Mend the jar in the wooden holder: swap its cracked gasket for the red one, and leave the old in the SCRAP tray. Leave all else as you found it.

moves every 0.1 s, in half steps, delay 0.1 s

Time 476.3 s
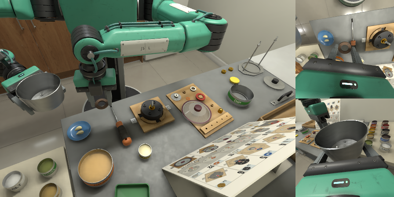C547 R425602334582525448446501416105e299560398 L464608337500600500599500516043e549559376

B500500497
B500500496
B500500496
B500500495
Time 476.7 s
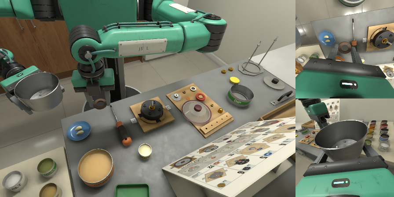C547 R423602334581525447446501416105e298560400 L463608337500600500599500515043e548559375

B500500495
B500500494
B500500494
B500500493
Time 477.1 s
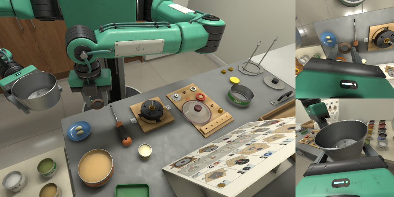C547 R421602334580525446444501417105e297560402 L461608337500600500599500514043e547559374

B500500493
B500500493
B500500493
B500500492
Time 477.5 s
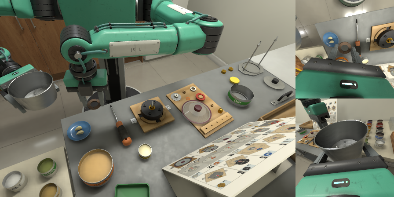C547 R418602335579525445443501418105e296560405 L458608336500600500599500511043e545559372

B500500491
B500500491
B500500491
B500500491
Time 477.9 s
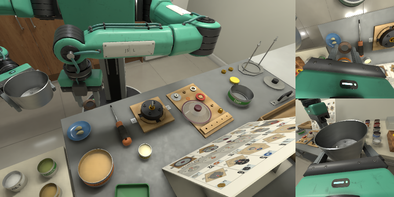C547 R415602335578525443441501419105e294560409 L455608336500600500600500509043e542559369

B500500491
B500500491
B500500491
B500500491
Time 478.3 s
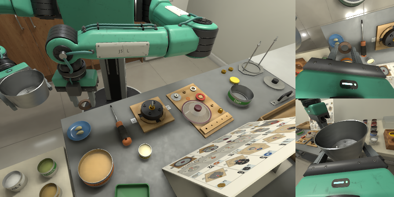C547 R411602336576525440438501421105e292560413 L450608336500600500600500506043e539559367

B500500491
B500500491
B500500491
B500500491
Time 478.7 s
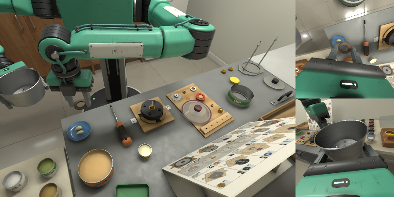C547 R407602337575525438436501423105e291560417 L447608336500600500600500504043e536559364

B500500491
B500500492
B500500492
B500500492
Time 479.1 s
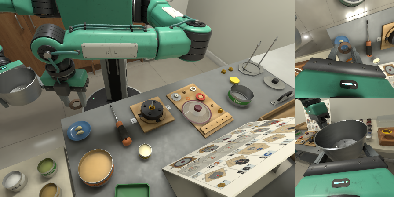C547 R404602338573525437434501425105e289560421 L443608336500600500600500501043e533559362

B500500493
B500500494
B500500494
B500500494
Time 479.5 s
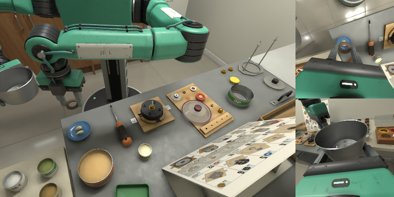C547 R401602339572525435433501426105e288560424 L440608336500600500600500499043e531559360

B500500494
B500500495
B500500496
B500500496
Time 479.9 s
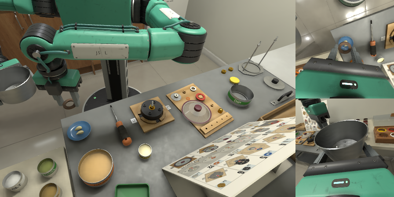C547 R399602340571525434432501427105e287560427 L438608336500600500600500497043e529559358

B500500497
B500500497
hold
B500500498
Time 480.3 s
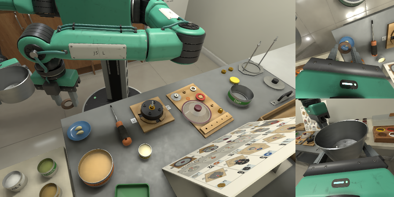C547 R398602340570525433431501428105e287560428 L437608336500600500600500497043e528559358

hold
hold
B500500497
B500500496
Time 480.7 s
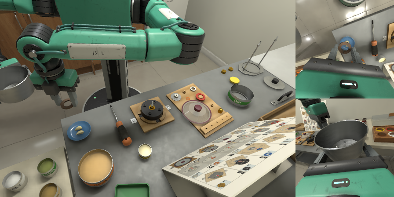C547 R397602340570525433431501428105e287560429 L436608336500600500600500496043e527559357

hold
hold
hold
L531498469
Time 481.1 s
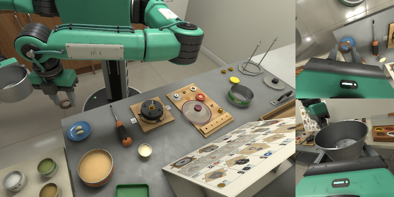C547 R396602341569525433430501428105e286560430 L436608336500600500600500496043e527559357

L561498437
L577498421
L576498423
L573498423
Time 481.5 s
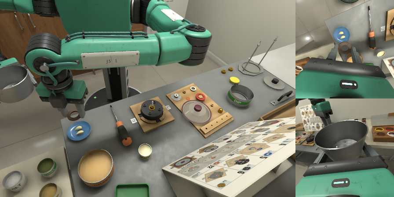C547 R396602341569525433430501428105e286560430 L445608325500600500600500496043e533560358

L573498423e520498507
L573498423
L574496421
L573498423499502502500
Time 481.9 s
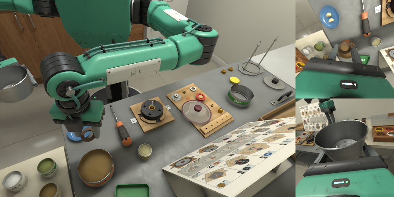C547 R396602341569525433430501428105e286561430 L462608306500600500600500495043e538561360

L572498424
L573498423
L573498423
L572500424e471496488
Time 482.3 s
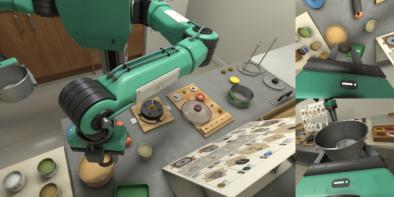C547 R396602341569525433430501428105e286561430 L477608288499600500600501495043e539562360

L569502427
L563506435
L552520444
L536550460
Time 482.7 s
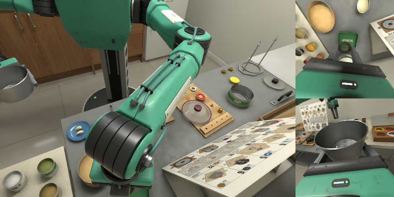C547 R396602341569525433430501428105e286560430 L491609273499600501600501495043e533562358

L521574478
L508556494
hold
L502498504
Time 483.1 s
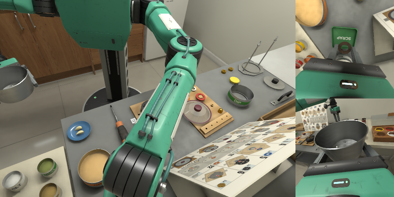C547 R396602340569525433430501428105e286560430 L495621268500600500600500495043e529568356

hold
hold
hold
L497498503
hold
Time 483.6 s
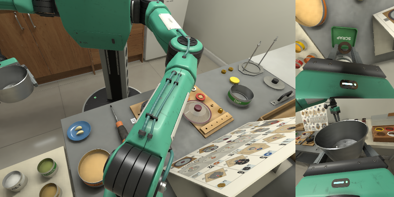C547 R396602341569525433430501428105e286560430 L495621268500600500600500495043e529568356

hold
hold
L498526512
L496552520
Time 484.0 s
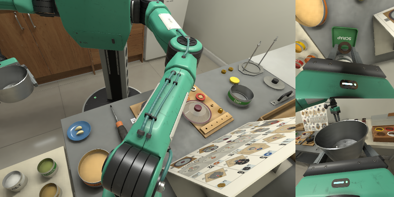C547 R396602341569525433430501428105e286560430 L495621269500600500600500495043e529568356

L497566519e513532503
L501562511e500526497
L500548506
L499530504
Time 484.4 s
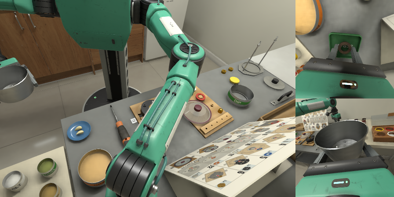C547 R396602341569525433430501428105e286561430 L494635271500600500600500495043e532574357

L502514504
L502504504500502500507
hold
hold
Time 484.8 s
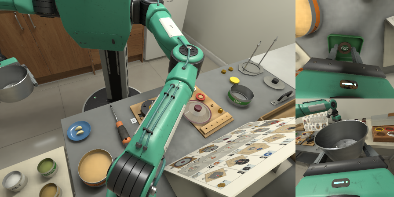C547 R396602341569525433430501428105e286561430 L494637272500600500600500494050e532576357

hold
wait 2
L503480503
L503456503
L502426501
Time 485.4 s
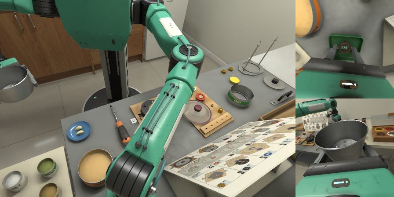C547 R396602340569525433430501428105e286561430 L494635271500600500600500494050e532576357

L499410504
L495402509
L489410517e494452500
L477430530
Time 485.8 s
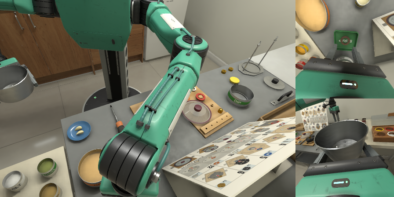C547 R396602341569525433430501428105e286561430 L493617272500600500600500494050e533568357

L464452546500498500504
L450476563
L439488572
L432496578
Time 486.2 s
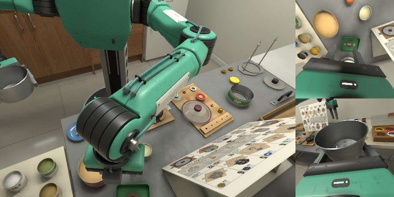C547 R396602341569525433430501428105e286561430 L484608283500600500600500494054e537562359

L430498580
L429500581e500496500
L430500580
L430498580
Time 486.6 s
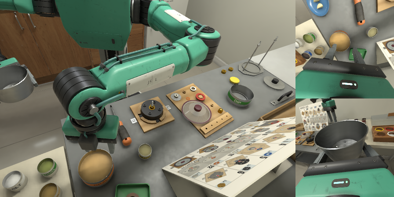C547 R396602341569525433430501428105e286560430 L469608299500600500600500495054e540562360

L430498580
L430498580
L430498580500498500500
L430498580e466492490
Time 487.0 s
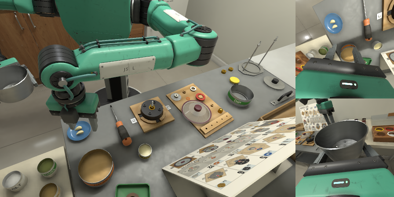C547 R396602341569525433430501428105e286560430 L454608316500600499600500495054e538561359

L430498580e464492490
L430498580e455496488
L435500574e457498490
L460498547
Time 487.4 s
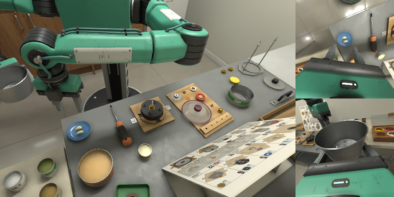C547 R396602341569525433430501428105e286561430 L439608332500600499600500495054e530560357

hold
L503498503
hold
hold
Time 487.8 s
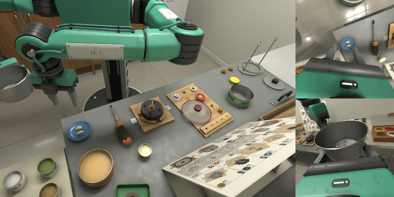C547 R396602341569525433430501428105e286560430 L436608336500600499600500496054e527559357

hold
B500500501
B500500505
B500500509
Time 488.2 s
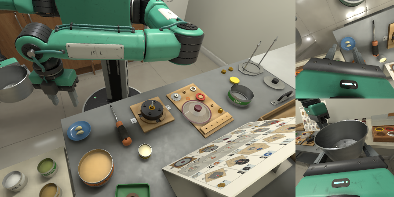C547 R396602341570525433430501428105e286560430 L436608336500600500600500496054e527559357

B500500509
hold
B500500502
hold
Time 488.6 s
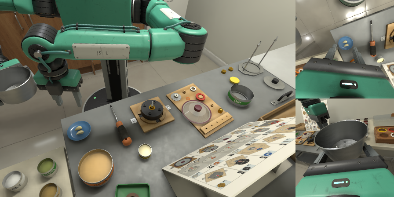C547 R399602340571525434432501427105e287560426 L439608336500600500600500498054e529559359

B500500502
hold
B500500503
B500500503
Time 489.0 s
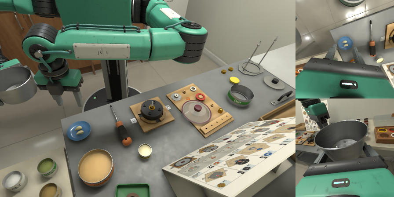C547 R400602339571525434432501427105e287560426 L439608336500600500600500498054e530559359

B500500504
B500500504
B500500505
B500500506
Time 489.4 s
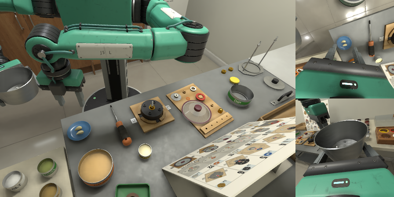C547 R401602339572525435433501426105e288560424 L441608336500600500600500499054e531559360

B500500506
B500500506
B500500507
B500500508
